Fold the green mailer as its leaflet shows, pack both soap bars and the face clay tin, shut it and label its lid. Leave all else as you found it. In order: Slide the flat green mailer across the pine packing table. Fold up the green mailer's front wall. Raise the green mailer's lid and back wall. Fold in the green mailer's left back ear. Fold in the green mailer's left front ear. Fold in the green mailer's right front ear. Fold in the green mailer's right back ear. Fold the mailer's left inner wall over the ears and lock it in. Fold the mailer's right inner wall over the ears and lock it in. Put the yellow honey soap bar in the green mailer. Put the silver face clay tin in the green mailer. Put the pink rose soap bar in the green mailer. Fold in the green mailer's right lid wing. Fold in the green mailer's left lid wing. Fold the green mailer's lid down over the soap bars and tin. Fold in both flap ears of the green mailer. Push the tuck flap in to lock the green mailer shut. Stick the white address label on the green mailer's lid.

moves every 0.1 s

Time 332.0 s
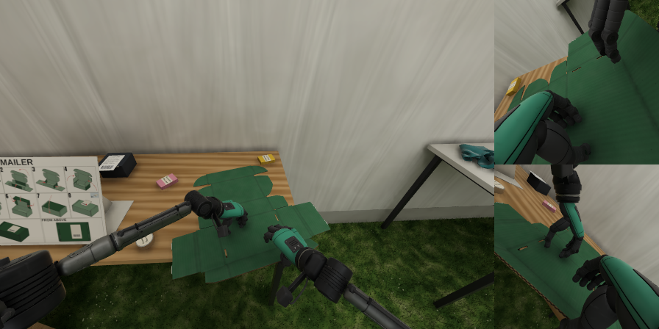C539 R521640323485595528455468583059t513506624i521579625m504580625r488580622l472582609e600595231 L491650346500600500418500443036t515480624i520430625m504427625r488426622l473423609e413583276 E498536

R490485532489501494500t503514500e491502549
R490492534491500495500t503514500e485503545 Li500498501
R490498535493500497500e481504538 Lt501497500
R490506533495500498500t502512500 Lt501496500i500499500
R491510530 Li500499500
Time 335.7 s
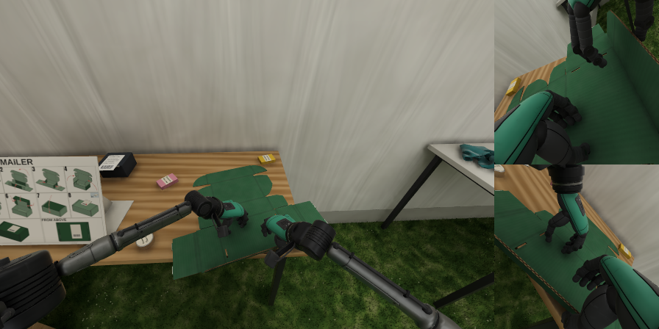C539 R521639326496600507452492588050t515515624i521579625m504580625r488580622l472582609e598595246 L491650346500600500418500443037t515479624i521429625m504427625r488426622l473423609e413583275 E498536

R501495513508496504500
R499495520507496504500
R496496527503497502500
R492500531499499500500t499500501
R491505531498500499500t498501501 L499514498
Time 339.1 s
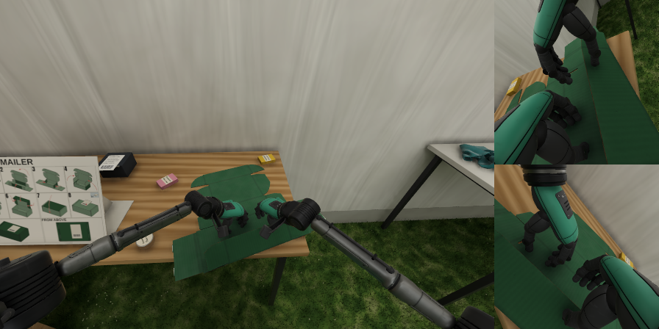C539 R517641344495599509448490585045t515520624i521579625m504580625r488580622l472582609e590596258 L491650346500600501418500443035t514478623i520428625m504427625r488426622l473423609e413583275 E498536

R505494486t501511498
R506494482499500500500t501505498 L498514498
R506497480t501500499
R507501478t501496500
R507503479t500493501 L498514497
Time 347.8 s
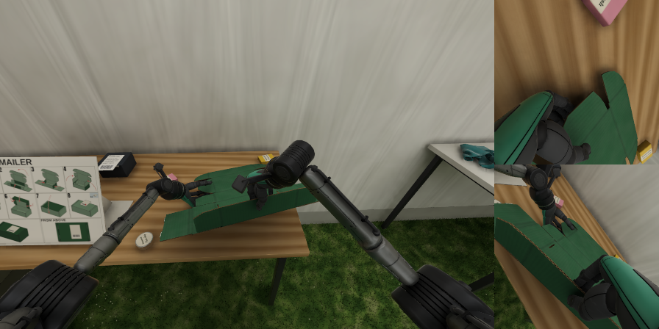C539 R508604333503599490453510588000t516541624i521553626m504551624r487548622l472549609e578593272 L462641388579521558532406491039t515480624i521426626m504426626r488426622l473423609e423589274 E498536

R504523490502501501500 L507500502
R505534486504500501500i498476488r502492495 L500499500500500500500
R505541485505500501500 L500499499
R505544485504500502500
R505545486504500502500
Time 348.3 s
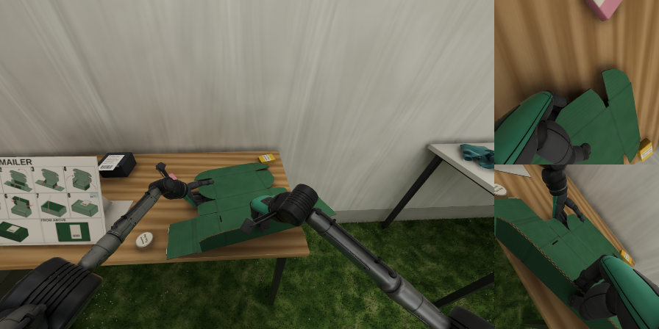C539 R511623326500600497453503588000t516541624i520553626m504551624r486547621l472549609e586598258 L462641388579521557532406491039t515480624i521425626m504426626r488426622l473423609e424588275 E498536

R505545488505500501500
R504543490504500501500t501526488i499481491m500495497r502494497
R502532494502500500500t500509497i500493498m500498499r501498499 Li501501499
R501519497t500499500i500501500m500501500r500501500 Li501502499
R500509500499500499500t500499500i500501500m500502500r500502500l500502500
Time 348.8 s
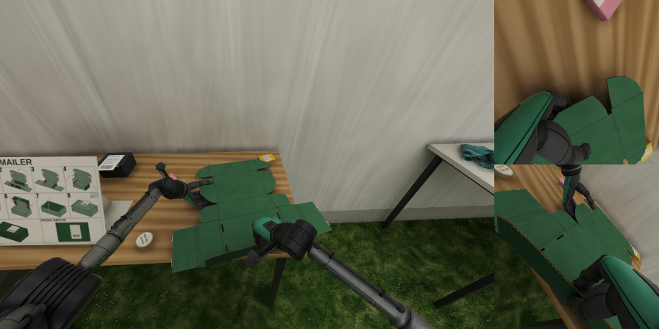C539 R512640323499600501453499588000t516538624i521555626m504552624r486547621l472549609e590600248 L462641388579521557532406491039t515480624i521426625m504426626r488426622l473423609e424588275 E498536

R499504501498500499500t500499500i500502500m500502500r500503500l500503500
R499502502498500499500t500499499i500502499m500503500r500503500l500504500
R500502501498500498500t500496499i500508499m500506500r499507500l500506500
R500502501498500498500t499489500i500511500m500512501r500513500l500516500
R499502501498500499500t499484500i500515500m500514501r500521501l501516500
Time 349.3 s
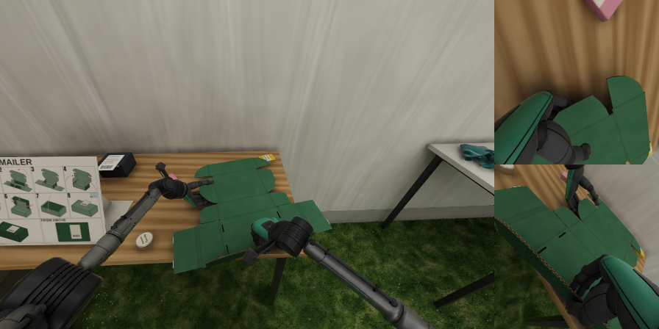C539 R512641323502600497453503588018t515530624i521564626m504562625r486559621l472562609e588600249 L462641388579521557532406491039t515480624i522426625m504426626r488426622l473423609e424588275 E498536

R499503501498500499500t499482501i500516500m500518501r500519501l500519500
R499503502498500499500t500484500i500515500m500516500r501519500l501517500 Li499501501
R499505502498500499500t500491500m500512500l500514500
R499507503498500499500
R499511504
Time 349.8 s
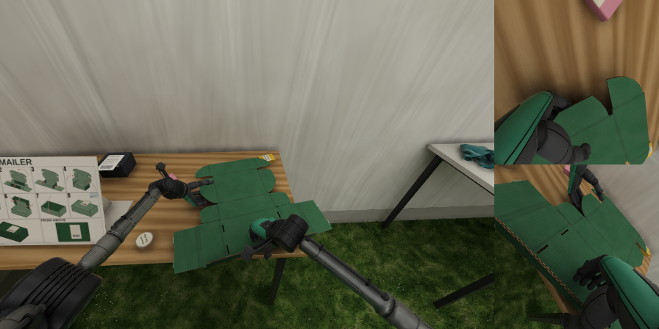C539 R511644324503600494453507588054t515512624i521581626m504581625r487582622l472584609e586600251 L462641388579521557532406491039t515480624i521426626m504426626r488426622l473423609e424588275 E498536

R498513505t500499500
R498513505 Li500501499
R498511505
R499507503 Li500500499
hold
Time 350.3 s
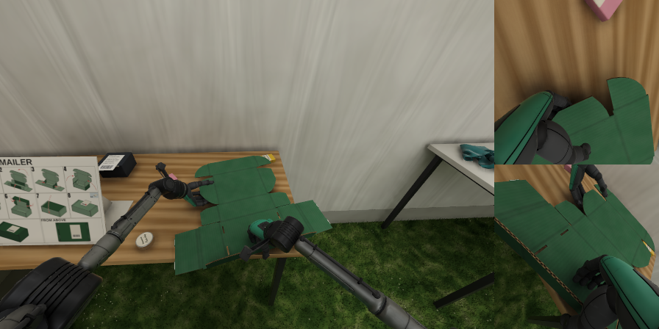C539 R510649327503600494453507588054t515512624i521579625m504581625r487582622l472584609e584601252 L462641388579521557532406491039t515480624i521426625m504426626r488426622l473423609e424588275 E498536

Ri500504500
hold
Ri501505500 Li500502500
R501506499
R501508499i501506500
R501509499m499501501
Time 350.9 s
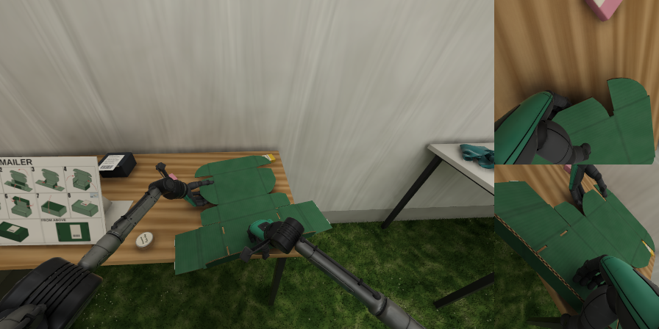C539 R510650327502600495453505588053t515512624i521579625m504581625r487582622l472584609e584601252 L462641388579521557532406491039t515480624i521426625m504426626r488425622l473423609e424588275 E498536

R501509499i500507501 Lm500501499
R501510499i500508501m499502501
hold
Ri501510501m500504501 Li501502500
Ri501511501 Ll500501500
hold
Ri501512501m500504501
Ri501513501m500504501 L501500503
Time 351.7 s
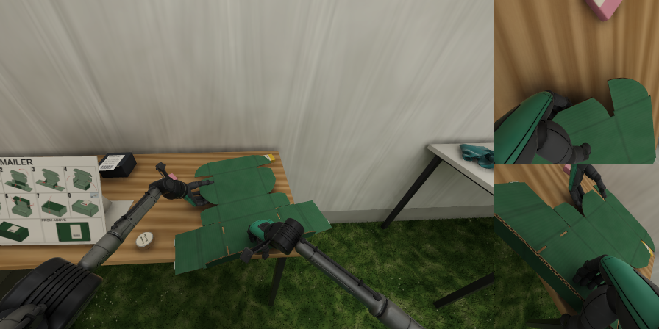C539 R510650328502600496453504588053t515512624i521578625m504581625r487582622l472584609e584601252 L462640388579521557532406491039t515480624i522427625m504426625r488425622l473424609e424588275 E498536

R501511499m500505502 L506500508500502500500
Ri501514500 L512499512501505500500i499501500
L514493508505507501500
Ri502513500 L512487502509507502500
L508482494513506502500m499501500
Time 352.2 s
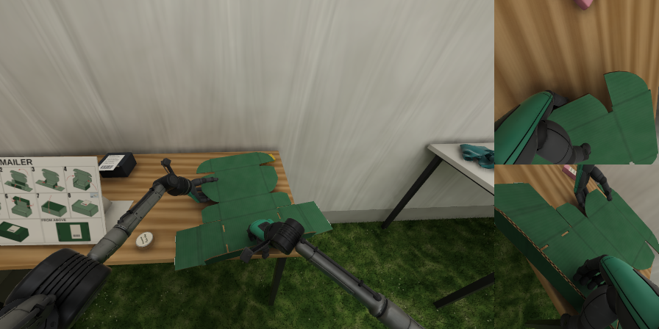C539 R510650328502600497453504588057t515512624i521583625m504583625r487582622l472584609e584601252 L467637390583519552532407482039t515480624i521427625m504426625r488425622l473423609e427587277 E498536

Rm500502501 L507478488516505503500e479514475
L506478485518505504500m500501501e477513473
Ri501508500 L507480484517506505500
Rm500501501 L507482483516507506500i500499500l499502501
Ri501507500 L507484482515507508500
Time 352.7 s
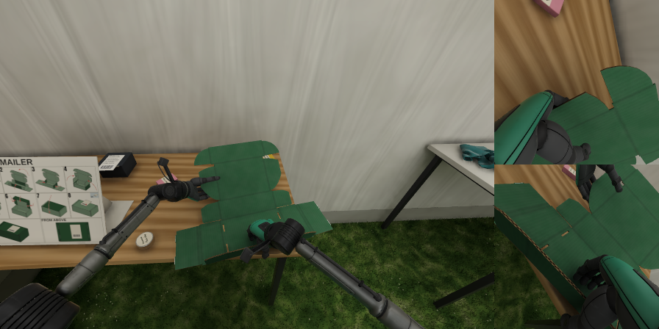C539 R510650328501600497453503588057t515511624i521584626m504583625r487582622l472584609e584601252 L471626382587511547536420452038t515480624i521427625m504426626r488425622l473423609e417593265 E498536

Rm500500501 L506486482515507509500m500501499r500502499
L506487483515508509500
Ri501506500 L506488483514508509500
Rm500499501 L505488482514507510500
Ri501505500 L506490480514506510500r499501500
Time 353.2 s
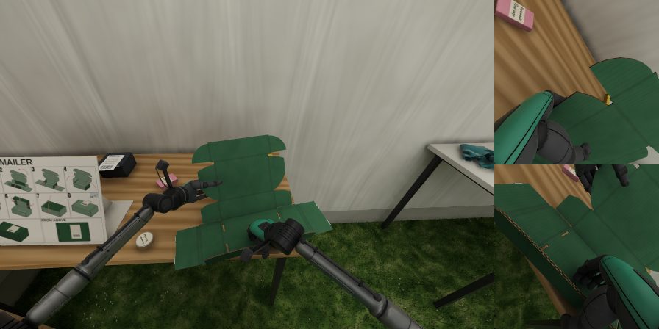C539 R510650328501600497453503588057t515511624i521584626m504583625r487582622l472584609e584601252 L474619372591515539540444428039t515480624i521426625m504427625r488425621l472424610e410594256 E498536

L506493479514506510500l500502499
Ri501505500 L506495479514506511500
L507496479514506512500l501502499
Ri501504500 L507497478514506512500m500499500l501501500
Rm501499500 L507498477513505511500r501502500
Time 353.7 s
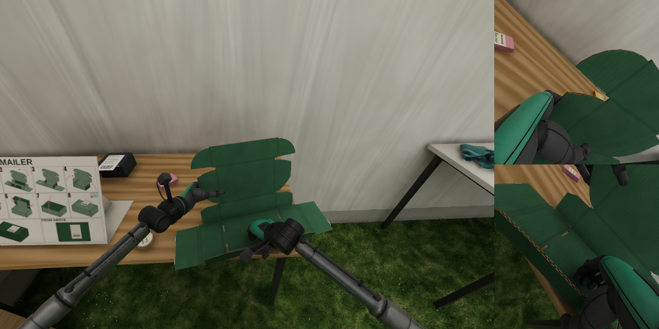C539 R510650328501600497453503588057t515511624i521583625m504583625r487582622l472584609e584601252 L477616361591524534540474412039t515480624i521426625m504426625r487425621l472424609e406596247 E498536

L507501476513504512500
Ri501504500 L508504475513504512500
Ri501503501m500499501 L509507474513503513500r500502500
L509510472513502513500
R501512496m500498501 L509514471512502513500
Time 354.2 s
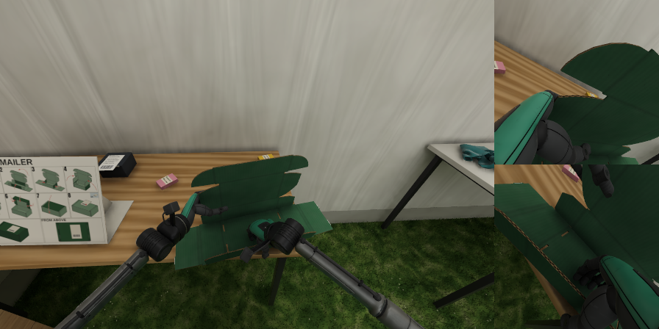C539 R510650328501600497453503588056t515511624i521583625m504582625r487582622l472584609e584601252 L481618347586535536537506407039t515480624i521426625m504426625r488425622l473424609e408600233 E498536

Ri501503500 L510519470510503513500l499501500
Ri501503500 L509522475505506512500
Ri501502500 L508523481500510511500
L504521487498513509500
L501522489497513507500l498501500
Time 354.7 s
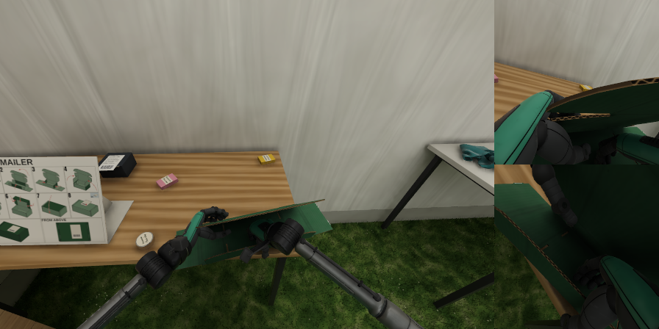C539 R510650328501600497453503588056t515511624i521583625m504582625r487582622l472584609e584601252 L485628335582549529521522405039t515480624i521426625m504426625r488426622l474424609e404598228 E498536

L499521491497510503500
Ri501501501 L499520493497506501500
L500516496r499504500
R502513497i501500501 L500513498496502499500m500501500l496503501
L500512499495501499500m500502500r498507499
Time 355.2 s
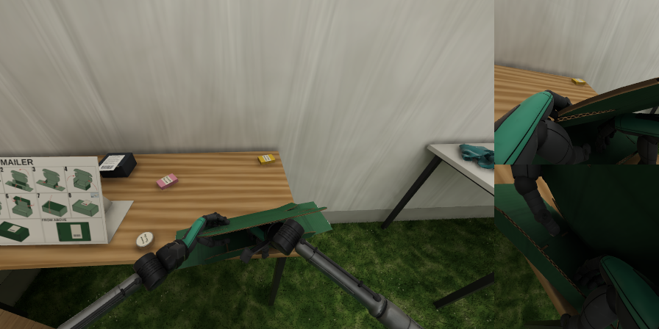C539 R510650329501600498453503588057t515511624i521583626m504583625r487582622l472584609e584601252 L485632332583552522511524404040t515480624i521426625m504424625r489421622l475422609e398593234 E498536

Rm501497500 L500510502m500503500r498508499l495504501
Ri501499500 L498503508495498499500r498509499
L495496515495497499500m499504500r498510499l495504501
L493489523494495499500r498509499l495504501
L491485527493494498500m500499500l495503500
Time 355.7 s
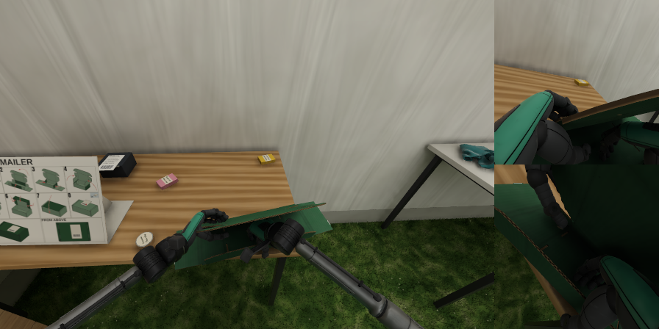C539 R510650328501600498453503588055t515511624i521582625m505581625r487582622l472584609e584601252 L483630336582552523514521403038t515480624i521426625m504428625r487428621l471425610e398593235 E498536

Rm500499501 L491488529490491496500l501499499
Ri500499501 L492492529488489494500e506502516
L492495529486489493500r499500500l503498500e506501518
Rm500500501 L491497529485491493500r500498500e505499520
L490502527484493492500r500497500l501499500e501493523
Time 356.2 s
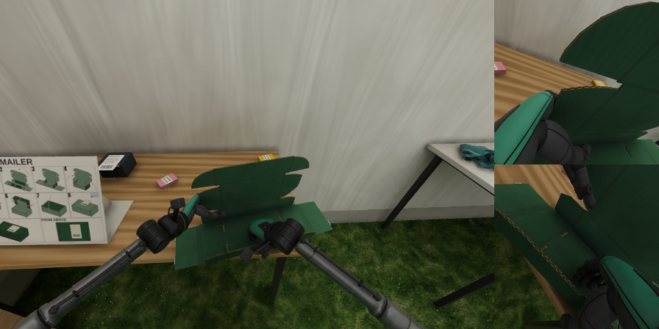C539 R510650328501600497453503588055t515511624i521582625m504581625r487582622l472584609e584601252 L479625351583550526531498405039t515480624i521426625m504426625r486430621l472424609e401593244 E498536

L488505525484495491500r501497501
Rm500501500 L484507522486497492500r501496501
L482508519487498493500
L477508514490498496500
L472508508493499498500
